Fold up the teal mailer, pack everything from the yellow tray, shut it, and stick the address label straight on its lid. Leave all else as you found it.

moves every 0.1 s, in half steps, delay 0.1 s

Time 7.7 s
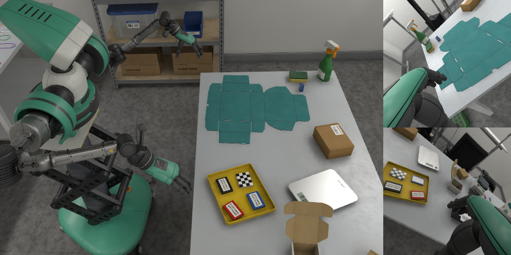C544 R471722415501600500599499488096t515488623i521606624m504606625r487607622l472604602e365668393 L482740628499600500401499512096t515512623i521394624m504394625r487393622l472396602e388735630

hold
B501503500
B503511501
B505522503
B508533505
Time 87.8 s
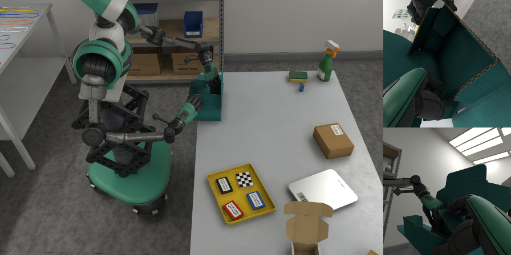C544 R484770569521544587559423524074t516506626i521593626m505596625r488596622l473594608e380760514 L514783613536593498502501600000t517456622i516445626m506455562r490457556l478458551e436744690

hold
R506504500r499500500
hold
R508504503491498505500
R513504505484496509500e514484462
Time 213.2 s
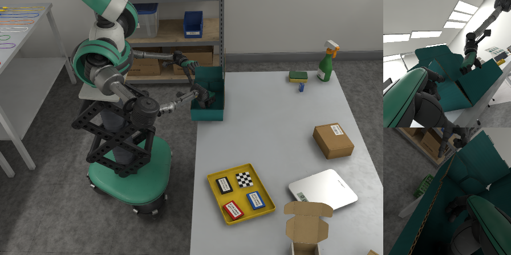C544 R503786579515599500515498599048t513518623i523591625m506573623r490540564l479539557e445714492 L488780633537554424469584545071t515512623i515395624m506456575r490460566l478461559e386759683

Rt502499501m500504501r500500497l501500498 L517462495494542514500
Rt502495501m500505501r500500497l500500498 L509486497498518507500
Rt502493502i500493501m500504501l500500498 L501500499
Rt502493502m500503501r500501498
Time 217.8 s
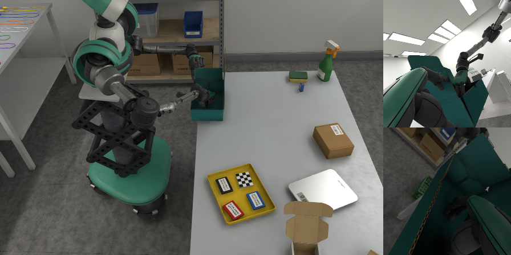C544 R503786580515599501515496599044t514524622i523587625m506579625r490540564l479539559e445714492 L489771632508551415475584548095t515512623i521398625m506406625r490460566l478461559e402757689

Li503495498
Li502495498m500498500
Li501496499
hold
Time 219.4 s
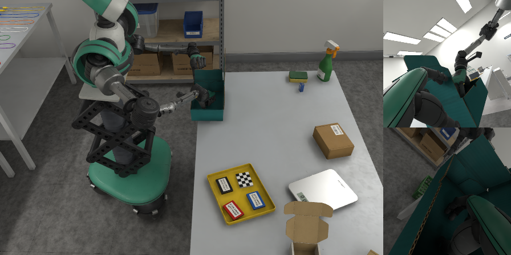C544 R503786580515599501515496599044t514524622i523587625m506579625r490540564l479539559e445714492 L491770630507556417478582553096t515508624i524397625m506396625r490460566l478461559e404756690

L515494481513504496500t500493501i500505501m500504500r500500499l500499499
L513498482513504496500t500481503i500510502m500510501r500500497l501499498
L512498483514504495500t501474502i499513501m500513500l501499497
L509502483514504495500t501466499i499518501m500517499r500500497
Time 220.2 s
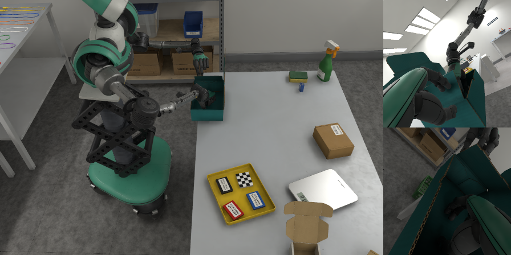C544 R503786580515599501515496599044t514524622i523587625m506579625r490540564l479539559e445714492 L495769624508570429487571569036t516470624i523419626m506418625r490460561l479460555e411754692

L510506485519504494500t499513500i501503498m500503500
L512506486520502492500t500508500i500497499m500498500r500500502l500500502
L512506486520502492500
L512506486522504491500t500506500i500492500m500494500
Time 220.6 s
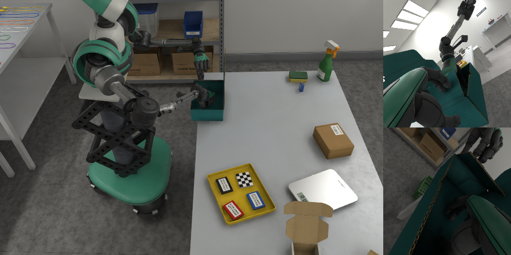C544 R503786580515599501515496599044t514524622i523587625m506579625r490540564l479539559e445714492 L496770621511578439493562578055t515488624i524418624m506418625r491461565l479460558e414752694

L510508488523504489500t500502500i500496501m500499500r500499501l500501501
L512508489527502488500t500503500i500494501m500498500
L512510489532502487500t500501500i499497501
L512510489539502486500
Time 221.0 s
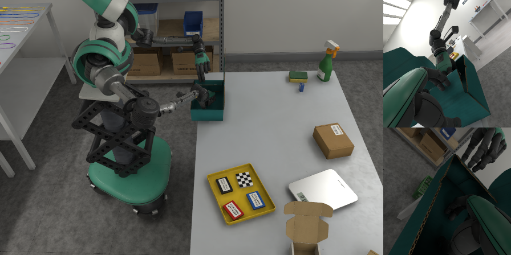C544 R503786580515599501515496599044t514524622i523587625m506579625r490540564l479539559e445714492 L498772620516587453499548588064t515492625i524412625m506414625r491460566l479461560e418750695

L512512489540502484500
L510508493526500490500i499502500
hold
Li500504500
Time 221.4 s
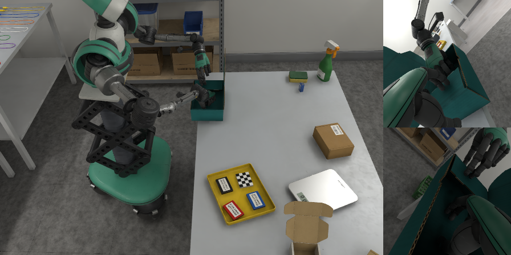C544 R503786580515599501515496599044t514524622i523587625m506579625r490540564l479539559e445714492 L500773619523593472504528596066t515493625i523410625m506414625r491460566l478461560e423746697

Li500504500
Li500505500
hold
Li500505501
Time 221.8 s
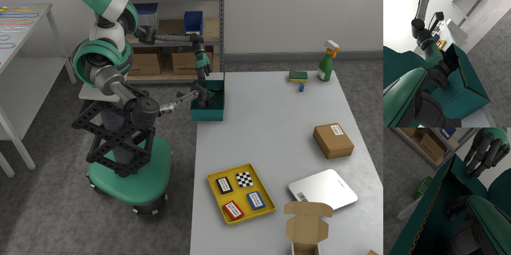C544 R503786580515599501515496599044t514524622i523587625m506579625r490540564l479539559e445714492 L500773619523593471504529596065t515493625i523412625m506414625r491460566l478461560e423746697

hold
hold
L504504499503500500500
hold
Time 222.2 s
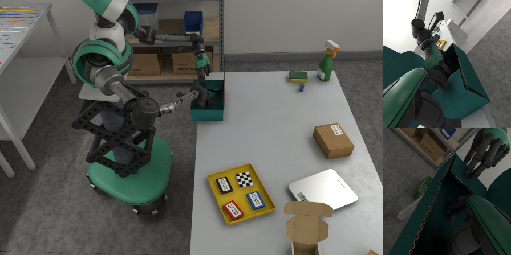C544 R503786580515599501515496599044t514524622i523587625m506579625r490540564l479539559e445714492 L500773619523593471504529596064t515493625i523414626m506414625r491460566l478461560e423746697

hold
L506508500513502496500
L508514500524502491500i500502499
L510516502530504488500
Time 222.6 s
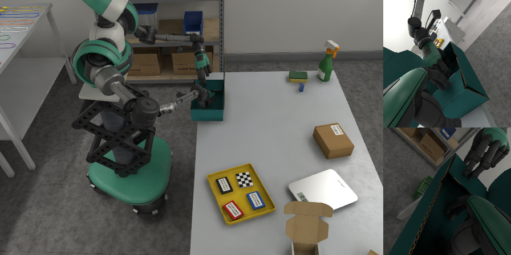C544 R503786580515599501515496599044t514524622i523587625m506579625r490540564l479539559e445714492 L500774619525594477505523597064t515493625i524414626m506414625r491460566l478461560e423746697

L510518505530504491500
L511520509527502494500
L511520512523502495500
L511518515520502498500i499505501
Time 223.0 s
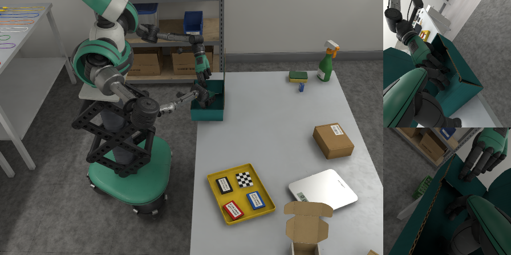C544 R503786580515599501515496599044t514524622i523587625m506579625r490540564l479539559e445714492 L502777621530595494509504600065t515493625i524412625m506414625r491460566l478461560e427744697

L511518517516500499500
Li499506501
L507508507504500499500i499507500
L506504503
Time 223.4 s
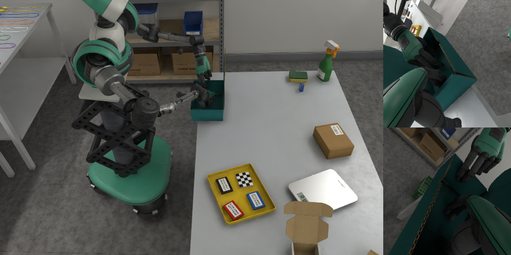C544 R503786580515599501515496599044t514524622i523587625m506579625r490540564l479539559e445714492 L502779623531595501509496599065t515493625i524412625m506413625r491460566l478461560e429743697

hold
Lt500498500i499503500m500502500
L506504500501498501500t500495500i499504500m500503500
L506504497t501487499i499507500m500506499r499500498l501499498
L504504496503498500500t501477497i499513500m500511498r499500497l501500497
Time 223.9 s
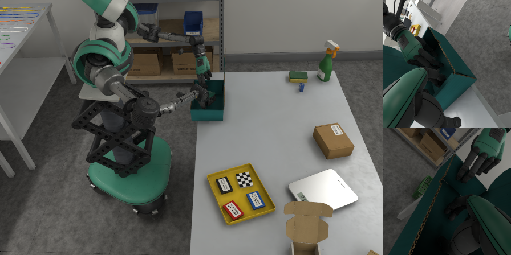C544 R503786580515599501515496599044t514524622i523587625m506579625r490540564l479539559e445714492 L503779623531595502509495599061t515490625i524413625m506415625r491460566l479461560e429743697

L504504496t501477496i499514499m500512497l501500497
L504502496t501486498i499511500m500509499r500500497l501500497
L506502497503498500500t499508502i500501500m500499501r500500503l500500502
L507502499t499517503i500504500m500501501r500500502l500500502
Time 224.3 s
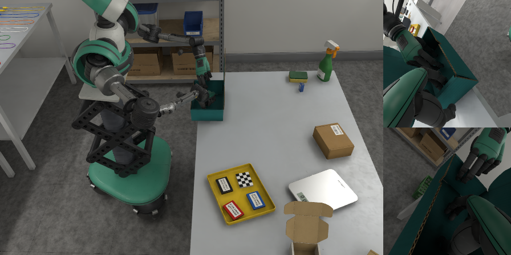C544 R503786579515599501515496599044t514525622i523588625m506579625r490540564l479539559e445714492 L502779621531595503509494599031t516467622i523420625m506422624r490460562l479461556e430744696

L506504497t499508502i500501500m500500501r500500503l500500503
L506504495t500505500i500508500m500505500
Lt500499500i500502500m500501500r500500501
L507504496t500492499i499504500m500504499r500500499
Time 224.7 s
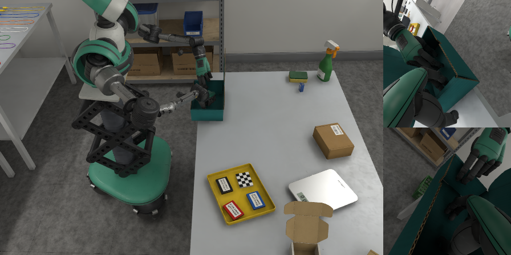C544 R503786580515599501515496599044t514524623i523587625m506579625r490540564l479539559e445714492 L503779621531595504508493599043t515480624i524421625m506423625r490460565l479461559e430744695

L507504496t501482496i499507499m500507498r500500497l500500498
Lt502472492i498514498m499513497
L506502497t503474490i499515497m499513496r500500497l501500497
L509502497t502482492i499513497m499511496r500500497l501499497
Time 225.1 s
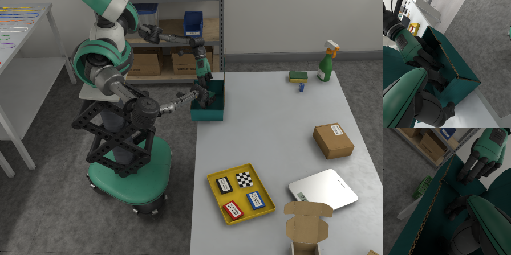C544 R503786580515599501515496599044t514524622i523588625m506579625r490540564l479539559e445714492 L503780620531595504509493599017t516459619i523426625m506428624r490460563l479461557e431744695

L509500497500498500500t502484493i499514497m500512496
L509500497r500500497l500499498
L507502496t502478490i498519496m499518495r500499497l500500498
L507502496t502476488i498519495m499518494l500500498
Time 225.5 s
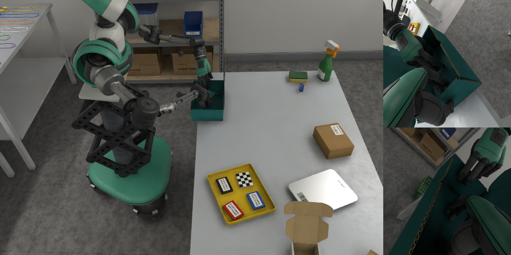C544 R503786580515599501515497599044t514524623i523587625m506579625r490540564l479539559e445714492 L503780619531595504508493599015t517459620i524428625m506430624r490460560l479460554e431744694

Lt502475487i498519495m499518494r500499498l500499498
L509504497t503473486r500499498l500499498
L510504496t503473486
Lt503472486i498515496m500514495r500499499l500499499
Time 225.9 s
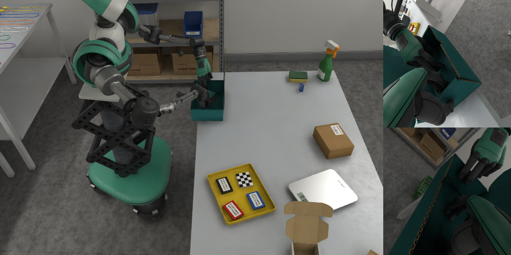C544 R503786580515599501515497599044t514524623i523587625m506579625r490540564l479539559e445714492 L503780619531595504508493599008t517458620i523434624m506435623r490459557l478459552e431744694

L507502493
L504502493496502501500t502475486m500513495r499499499
L506504495493504501500
L506504495490504501500
